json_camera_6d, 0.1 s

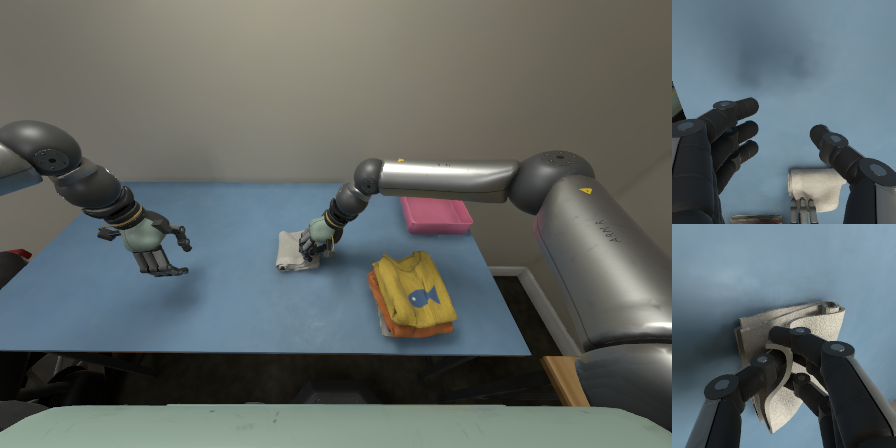R -80 83 666, -51 61 61, -85 -25 -46, 0, tips 0 -6 145, 23 -4 144, 0 11 149, -23 -4 144. L -391 85 560, 14 65 75, 0 -76 65, 48, tips 0 34 145, 23 -32 147, 0 -32 147, -23 -32 147. Base. Head 0 49. Camera 603, 0 -66 -75
{"right": {"position": [-0.080, 0.083, 0.666], "rotation": [0.128, 0.754, -0.644, -0.853, -0.247, -0.459], "gripper": 0.000, "thumb": [0.000, -0.006, 0.145], "index": [0.023, -0.004, 0.144], "middle": [0.000, 0.011, 0.149], "ring": [-0.023, -0.004, 0.144]}, "left": {"position": [-0.391, 0.085, 0.560], "rotation": [-0.991, 0.089, 0.105, 0.001, -0.758, 0.652], "gripper": 0.048, "thumb": [0.000, 0.034, 0.145], "index": [0.023, -0.032, 0.147], "middle": [0.000, -0.032, 0.147], "ring": [-0.023, -0.032, 0.147]}, "base": [0.000, 0.000, 0.000], "head": [0.002, 0.849]}

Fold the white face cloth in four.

{"right": {"position": [-0.080, 0.083, 0.666], "rotation": [0.127, 0.754, -0.645, -0.853, -0.248, -0.458], "gripper": 0.005, "thumb": [0.000, -0.013, 0.145], "index": [0.023, 0.011, 0.147], "middle": [0.000, 0.011, 0.147], "ring": [-0.023, 0.011, 0.147]}, "left": {"position": [-0.391, 0.085, 0.560], "rotation": [-0.991, 0.089, 0.105, 0.001, -0.758, 0.652], "gripper": 0.048, "thumb": [0.000, 0.033, 0.145], "index": [0.023, -0.032, 0.147], "middle": [0.000, -0.032, 0.147], "ring": [-0.023, -0.032, 0.147]}, "base": [0.000, 0.000, 0.000], "head": [0.005, 0.850]}
